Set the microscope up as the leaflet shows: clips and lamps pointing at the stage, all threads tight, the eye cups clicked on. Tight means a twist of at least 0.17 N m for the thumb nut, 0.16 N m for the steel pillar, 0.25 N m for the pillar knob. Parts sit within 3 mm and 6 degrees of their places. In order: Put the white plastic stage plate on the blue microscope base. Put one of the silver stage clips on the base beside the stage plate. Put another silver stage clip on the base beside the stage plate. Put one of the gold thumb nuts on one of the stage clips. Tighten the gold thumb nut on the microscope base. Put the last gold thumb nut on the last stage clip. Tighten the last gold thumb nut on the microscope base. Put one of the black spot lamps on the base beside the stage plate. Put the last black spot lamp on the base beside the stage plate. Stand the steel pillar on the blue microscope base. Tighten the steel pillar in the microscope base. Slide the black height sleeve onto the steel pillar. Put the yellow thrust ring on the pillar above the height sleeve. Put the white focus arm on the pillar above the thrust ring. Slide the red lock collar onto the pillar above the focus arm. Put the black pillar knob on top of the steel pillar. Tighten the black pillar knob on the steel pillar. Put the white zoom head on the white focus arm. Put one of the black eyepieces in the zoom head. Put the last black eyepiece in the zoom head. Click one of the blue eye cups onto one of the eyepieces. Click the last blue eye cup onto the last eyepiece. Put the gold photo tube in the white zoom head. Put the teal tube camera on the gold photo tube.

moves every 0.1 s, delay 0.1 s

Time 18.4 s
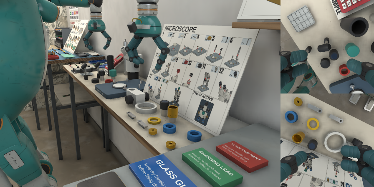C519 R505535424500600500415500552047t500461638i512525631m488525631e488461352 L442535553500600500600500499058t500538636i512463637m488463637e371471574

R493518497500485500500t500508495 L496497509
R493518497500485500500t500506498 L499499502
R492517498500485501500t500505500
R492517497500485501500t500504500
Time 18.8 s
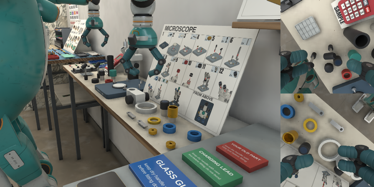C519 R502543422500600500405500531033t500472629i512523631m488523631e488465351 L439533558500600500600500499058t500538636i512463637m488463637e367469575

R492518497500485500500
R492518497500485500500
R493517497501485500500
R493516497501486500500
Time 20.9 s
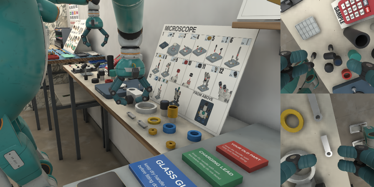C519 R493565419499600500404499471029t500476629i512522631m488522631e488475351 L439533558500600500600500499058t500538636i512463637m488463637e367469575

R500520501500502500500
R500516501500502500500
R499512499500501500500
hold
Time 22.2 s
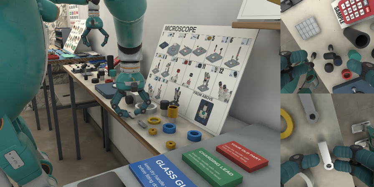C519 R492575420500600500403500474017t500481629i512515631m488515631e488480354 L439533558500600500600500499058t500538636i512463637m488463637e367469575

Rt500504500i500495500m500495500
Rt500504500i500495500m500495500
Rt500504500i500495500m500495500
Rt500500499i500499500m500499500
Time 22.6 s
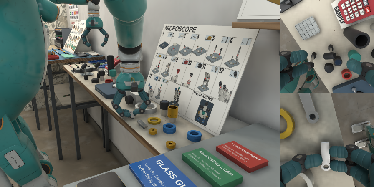C519 R492575420500600500403500474009t500485630i512510631m488510631e488480354 L439533558500600500600500499058t500538636i512463637m488463637e367469575

Rt500502498i500498498m500498498
Rt500503498
Rt500504498i500497498m500497498
Rt500504499i500497499
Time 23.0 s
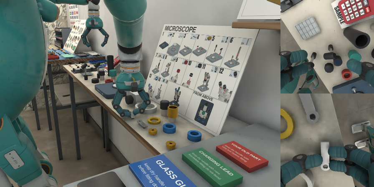C519 R492575420500600500403500474008t500485629i512509630m488510631e488480354 L439533558500600500600500499058t500538636i512463637m488463637e367469575

Rm500496498
Rt500504498
R500498500
R500494500
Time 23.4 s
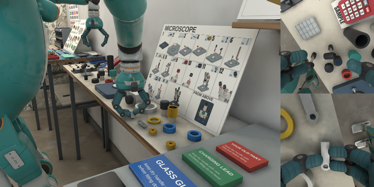C519 R492575420500600500403500474007t500485629i512509631m488510631e488480354 L439533558500600500600500499058t500538636i512463637m488463637e367469575

R500488500
R500482501
R501480501
R501480500
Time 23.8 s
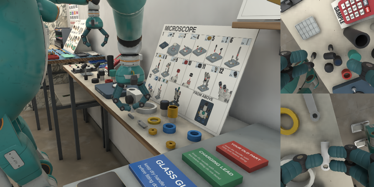C519 R492568420500600500403500474007t500485629i512509631m488510631e488477353 L439533558500600500600500499058t500538636i512463637m488463637e367469575

R500485500
hold
R500499500
hold
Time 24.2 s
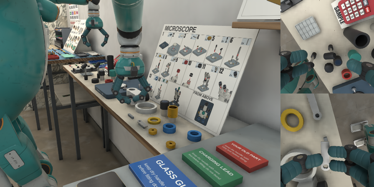C519 R492563420500600500403500474007t500485629i512509631m488510631e488474351 L439533558500600500600500499058t500538636i512463637m488463637e367469575

hold
R498499508500499500500
R495498517500498500500
R492497528500497500500
R490496537499496500500e515509533
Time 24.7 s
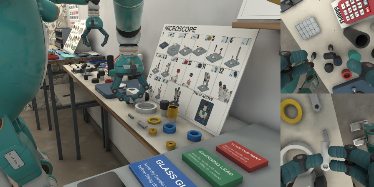C519 R491563425500600500404500472007t500485629i512509631m488510631e489475354 L439533557500600500600500499058t500538636i512463637m488463637e367469575

R489495542499496500500e515509539
R489495543500496500500e512510541
R489494543500496500500e509508541
R488495543499495500500
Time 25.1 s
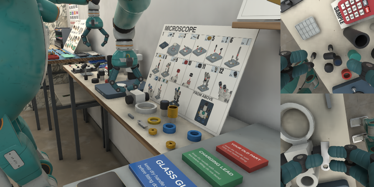C519 R486561443500600499406500466007t500485629i512509631m488510631e495479370 L439533558500600500600500499058t500538636i512463637m488463637e367469575

R488495542500496499500
R488495543500496500500
R489495542500495500500
R488497543500495500500
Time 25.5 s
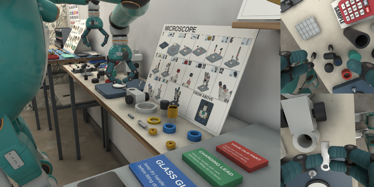C519 R480558462500600498408500460007t500485629i512509631m488510631e497483389 L439533558500600500600500499058t500538636i512463637m488463637e367469575

R488499543500496500500
R489502542500496499500
R489506542500495499500
R488509541500495500500
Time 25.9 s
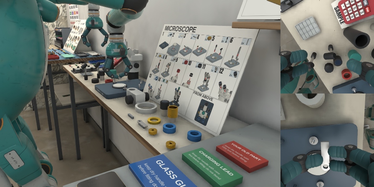C519 R475559481501600498411500453007t500485629i512509631m488510631e495486409 L439533558500600500600500499058t500538636i512463637m488463637e367469575

R489510540500496500500
R490511537500497500500
R492508528500497499500
R494505519
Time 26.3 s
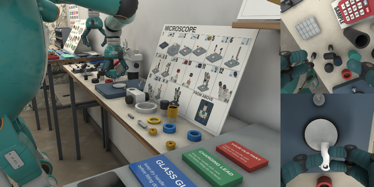C519 R470563498501600496414499448007t500485629i512509631m488510631e487489426 L439533558500600500600500499058t500538636i512463637m488463637e367469575

R498503509501499500500 L500500500
R500501502
hold
hold
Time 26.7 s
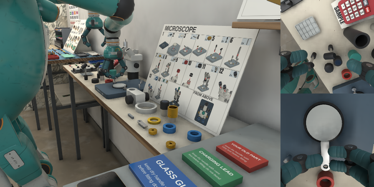C519 R469564501501600497415499447007t500485629i512509631m488510631e484490431 L439533558500600500600500499058t500538636i512463637m488463637e367469575

R502502498
R504503497
R504503497
R502501499
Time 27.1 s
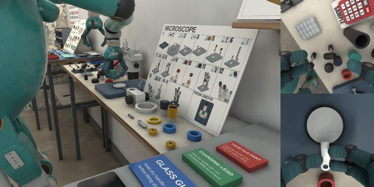C519 R470565501501600497415499447007t500485629i512509631m488510631e485490430 L439533558500600500600500499058t500538636i512463637m488463637e367469575

hold
hold
R499501500
R499503500
R499503501
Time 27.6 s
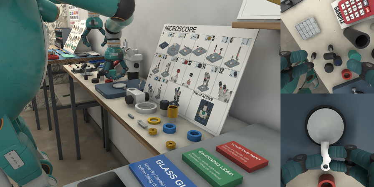C519 R470565500501600497415499447007t500485629i512509631m488510631e485490430 L439533558500600500600500499058t500538636i512463637m488463637e367469575

R500502502
R500502501
R500503501
R500503500
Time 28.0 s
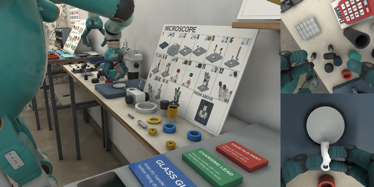C519 R470566501501600497415499447007t500485629i512509631m488510631e484491431 L439533558500600500600500499058t500538636i512463637m488463637e367469575

R500503500
R500504500
R500503500
hold
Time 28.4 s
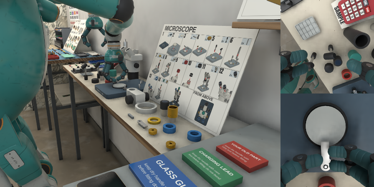C519 R470568501501600497415499447007t500485629i512509631m488510631e484492431 L439533558500600500600500499058t500538636i512463637m488463637e367469575

hold
hold
R500503500
R500506500
hold
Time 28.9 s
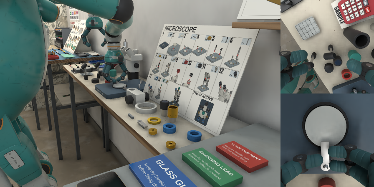C519 R470569501501600497415500447007t500485629i512509631m488510631e484492431 L439533558500600500600500499058t500538636i512463637m488463637e367469575

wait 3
Rt500503499
Rt500501500i500499500m500499500
R500500500t500499500i500501500m500501500
Rt500498500i500502500m500503500
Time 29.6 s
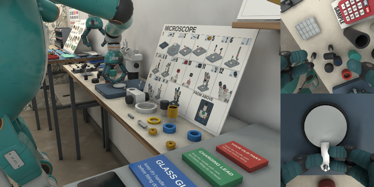C519 R470569501501600497415500447007t500485629i512509631m488510631e483493431 L439533558500600500600500499058t500538636i512463637m488463637e367469575

Rt500496500i500504500m500504500
Rt500495500i500506500m500506500
Rt500495500i500509500m500508500
hold
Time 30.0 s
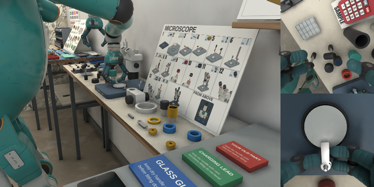C519 R470569501501600497415500447016t500481629i512513631m488514631e483493431 L439533558500600500600500499058t500538636i512463637m488463637e367469575

hold
hold
Ri500501500
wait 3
R499491500
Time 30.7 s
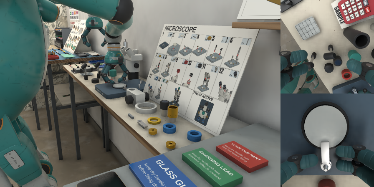C519 R470569501501600497415500447024t500478629i512520631m488520631e483493431 L439533558500600500600500499058t500538636i512463637m488463637e367469575

R500482498
R505479487
R509482473
R514487458
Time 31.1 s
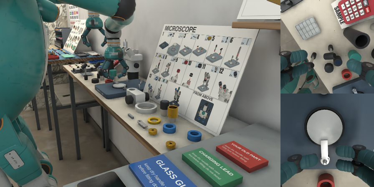C519 R471563499501600497415500447024t500478629i512520631m488520631e486489428 L439533558500600500600500499058t500538636i512463637m488463637e367469575

R518493446
R519496442e519489443
R518496442500501501500e514488443
R518496442e508488441
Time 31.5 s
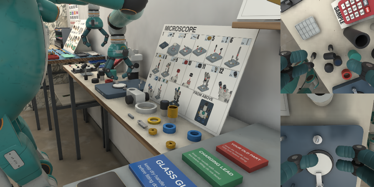C519 R478559477502600498415500447024t500478629i512520631m488520631e495485407 L439533558500600500600500499058t500538636i512463637m488463637e367469575

R518496443
R519496441
R518497442500501501500
R519499442
